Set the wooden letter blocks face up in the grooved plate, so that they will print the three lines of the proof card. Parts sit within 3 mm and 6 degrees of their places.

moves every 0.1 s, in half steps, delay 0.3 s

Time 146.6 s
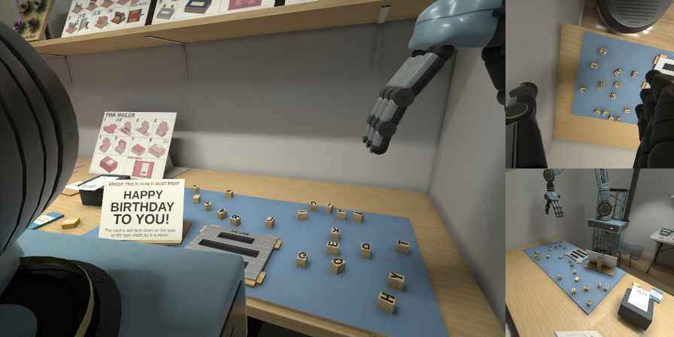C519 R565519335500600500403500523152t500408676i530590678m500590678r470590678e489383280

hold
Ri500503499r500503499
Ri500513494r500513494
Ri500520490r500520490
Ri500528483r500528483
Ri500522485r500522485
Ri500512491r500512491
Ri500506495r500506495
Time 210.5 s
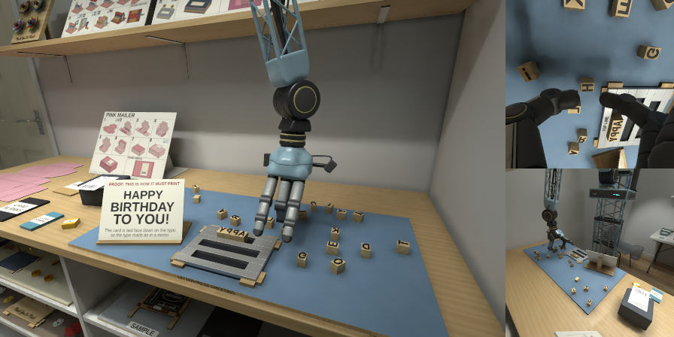C519 R518579389494599488464487408026t500474658i530625657m500523660r470624657e487401385

hold
R497520499
R497538499
R499540498500498500500
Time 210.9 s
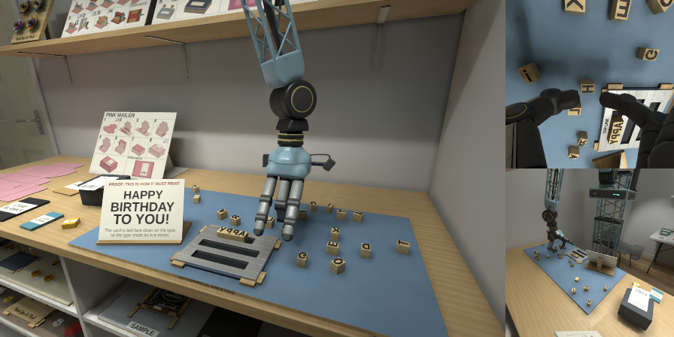C519 R518579389495599487464486408026t500474658i530625657m500523660r470624657e485402386

R501526502t500502500m500498500
R500512500t500505500m500494500
hold
Rt500504500m500494499
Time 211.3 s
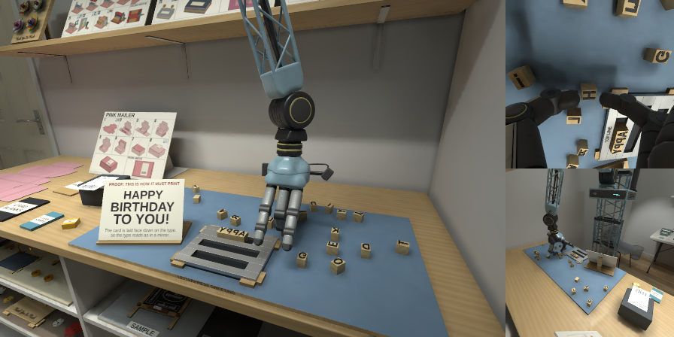C519 R518586389495599487465486407026t500474658i530625657m500523660r470624657e486408387

Rt500499500m500499499
Rt500499499i500497503m500497498r500497503
Ri500493506m500498499r500494505
Rt500501499m500498499r500493506
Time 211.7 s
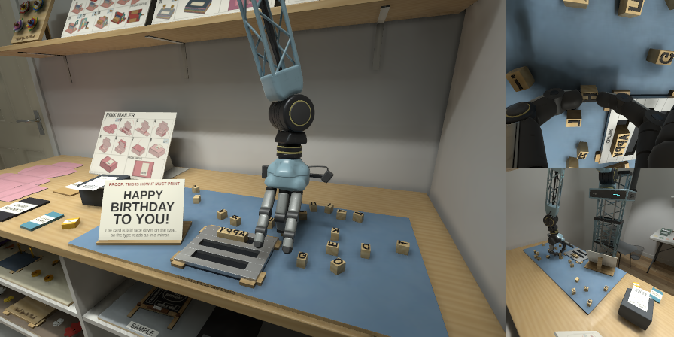C519 R517586389496599487465487407017t500478658i530625657m500518660r470624657e487408387

Ri500496503m500498500
Ri500496503r500495503
Ri500496503
R500498500i500496503r500497502
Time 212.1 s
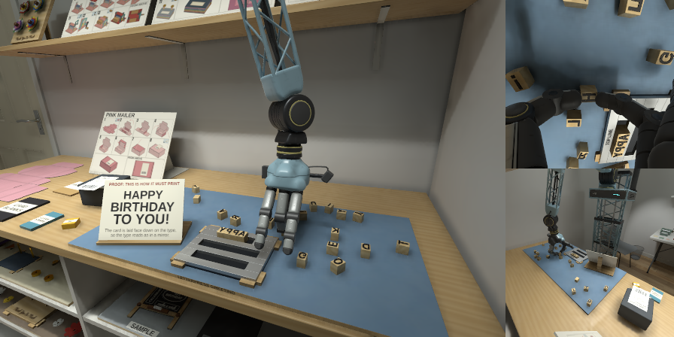C519 R518586389496599487465487407017t500477657i530618663m500518660r470618663e487408387

R500484500
R496468498t500502500i500498501r500499501
R480456489m500498499
R459454480498502501500
R430468466494504501500
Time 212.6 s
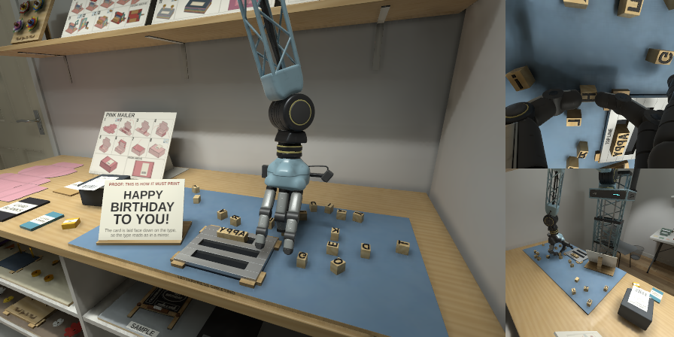C519 R518584389496599487465487407017t500477657i530614666m500517660r470614665e486405387

R412490459t500502499
R419512459494502501500
R441520469495502503500
R469522483
